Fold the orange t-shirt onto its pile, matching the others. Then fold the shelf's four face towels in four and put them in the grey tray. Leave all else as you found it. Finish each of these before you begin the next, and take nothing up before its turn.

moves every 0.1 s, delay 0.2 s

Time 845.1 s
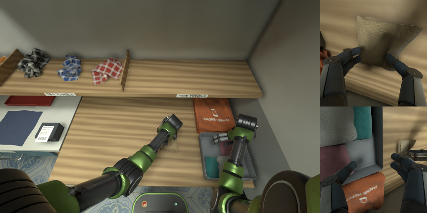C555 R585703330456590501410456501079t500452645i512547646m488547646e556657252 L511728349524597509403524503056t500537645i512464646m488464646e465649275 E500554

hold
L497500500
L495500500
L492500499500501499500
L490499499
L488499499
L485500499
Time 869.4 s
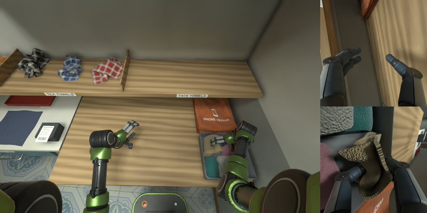C555 R584726336429570501430429501009t500487643i512513647m488513647e566654265 L462684342550549571472587459056t500537645i512464646m488464646e443656224 E500554

R493517499500500486500
R489514499500500485500
R489510499500500487500
R491506499501500489500
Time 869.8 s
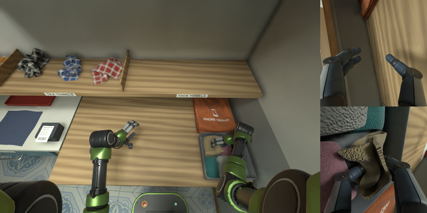C555 R585731336437578501422437501009t500486643i512513647m488512647e564655264 L461684342550549571472587459056t500537645i512464646m488464646e442656224 E500554

R494503499
hold
hold
hold
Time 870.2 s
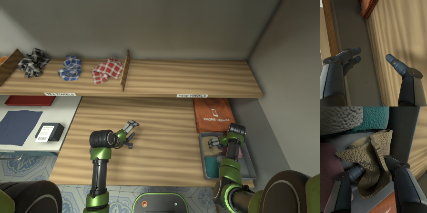C555 R582734336447585501415447501009t500486643i512512647m488512646e561656260 L462684342550549571472587459056t500537645i512464646m488464646e443656224 E500554

hold
hold
R499500499
R498500499
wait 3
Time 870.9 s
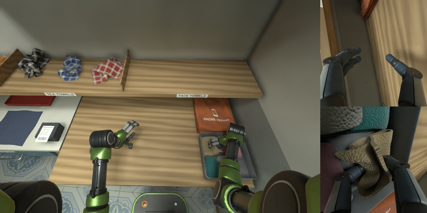C555 R582734336447585501415447501009t500486643i512512647m488512646e560656260 L462684342550549571472587459056t500537645i512464646m488464646e443656225 E500554

R501500499499500493500t500516493i500484493m500485493
R502500499499500486500t500503498i500497498m500498498
R502499499499500480500t500478503i500523502m500524502
R502498499499500479500t500461502i500540501m500540501
R502498500500500480500t500459501i500543499m500541500
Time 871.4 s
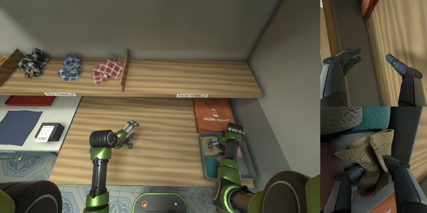C555 R582734336454589500411454502013t500484644i512513646m488513646e558656258 L462684342550549571472587459056t500537645i512464646m488464646e443656224 E500554

R503499500500500482500t500473499i500528498m500527498
R503501499500500483500t500480498i500512498m500512498
R503501499500500484500t500488497i500503499m500503499
R503499499500500485500t500496499
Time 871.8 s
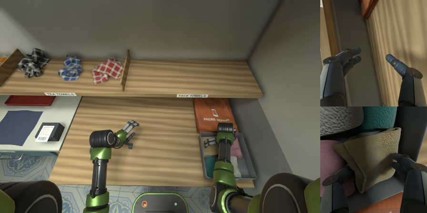C555 R584734336475597500403475502092t500445646i512555647m488554647e556657256 L462685342550549571472587459056t500537645i512464646m488464646e443656225 E500554

R503498499500500486500t500502501i500499500m500499500
R502497499500500488500t500510502i500495501m500495501
R502497499500500489500t500514502i500492501m500492501
R503497499500500491500t500512501i500492501m500491501
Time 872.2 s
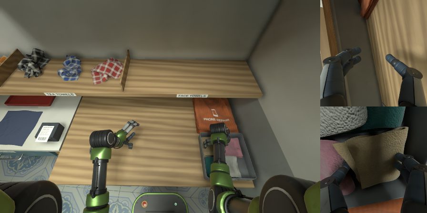C555 R585734336491600500400491502099t500440645i512556646m488555647e554657254 L461684342550549571472587459056t500537645i512464646m488464646e443656224 E500554

R503497499500500492500i500494500m500494500
R504498499500500492500i500495499m500495499
R503498499500500492500t500501499
R503498499500500493500t500501499
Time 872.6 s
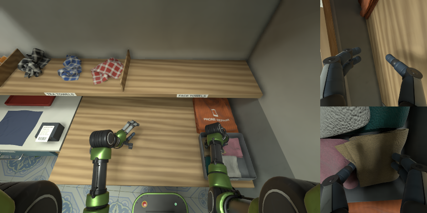C555 R586733336501600499400501502078t500453646i512548647m488548647e554657254 L462684342550549571472587459056t500537645i512464646m488464646e443656225 E500554

R503497499500500493500t500501499i500498500m500497500
R504498499500500495500t500501500i500498500
R504498499500500496500t500501500i500497500
R504499499m500498500
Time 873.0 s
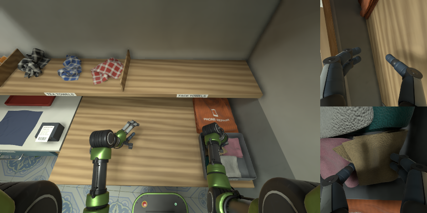C555 R588732336509600499400509502074t500454645i512545646m488545646e554657254 L462684342550549571472587459056t500537645i512464646m488464646e443656225 E500554

R504499500
R504499499500500499500m500498500
R504499499
R504498499500500499500
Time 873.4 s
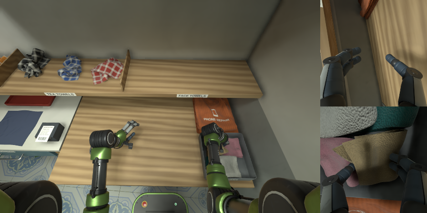C555 R589732336511599499401511502072t500454646i512544646m488544647e554657254 L462684342550549571472587459056t500537645i512464646m488464646e443656225 E500554

R505498499
R505498499500500499500
R505499499
R504499499500500499500
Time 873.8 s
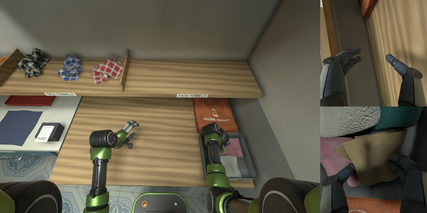C555 R590732336512599499401512502072t500454646i512543646m488543647e554657254 L462684342550549571472587459056t500537645i512464646m488464646e443656225 E500554

R504499499
R504499500
R503499500500500499500
hold
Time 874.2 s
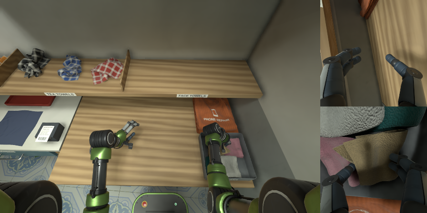C555 R592731336513599499401513502072t500454646i512543646m488543647e554657254 L462684342550549571472587459056t500537645i512464646m488464646e443656225 E500554

hold
hold
hold
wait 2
R501499499
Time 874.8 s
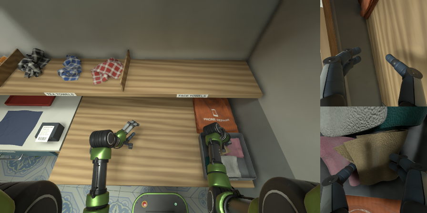C555 R592731336513599499401513502072t500454646i512543646m488543647e554657254 L462684342550549571472587459056t500537645i512464646m488464646e443656225 E500554

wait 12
R500500499501499498500t500499500i500501500m500501500
R500500500501499497500t500495500i500506500m500506500
R499500500501499496500t500489500i500511500m500512500
Rt500489500i500512500m500513500
